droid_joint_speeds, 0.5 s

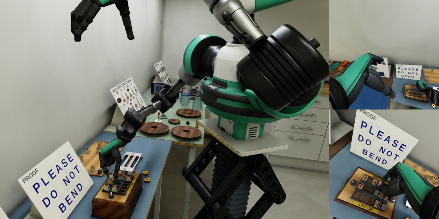R joints 23 38 -51 116 15 -85 91, 413 -109 104, -5 28 -96, 84 -50 -19, 3, tips 16 34 124, 16 59 125, 7 45 63, -11 43 56, -22 41 51. L joints 103 43 -56 105 83 -95 68, 453 83 596, 0 -35 -94, -100 0 0, 96, tips 15 12 123, 21 -106 124, 4 -106 125, -13 -107 122, -28 -104 102. Torso joints 347. Base. Camera 524 677 611, -34 -89 -31, -94 34 6

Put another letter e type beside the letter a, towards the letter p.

[0.13, -0.19, -0.16, -0.14, -0.18, -0.29, -0.07, 1.00, 0.000, 0.000, 0.000, 0.000, 0.000, 0.000, 0.000, 0.000, 0.000, 0.000, 0.000, 0.000, 0.000, 0.000, 0.000, 0.00, 0.00, 0.00, 0.00, 0.00, 0.00, 0.00, 0.00, 0.000, 0.000, 0.000, 0.000, 0.000, 0.000, 0.000, 0.000, 0.000, 0.000, 0.000, 0.000, 0.000, 0.000, 0.000, 0.000, 0.000, 0.000, 0.000]
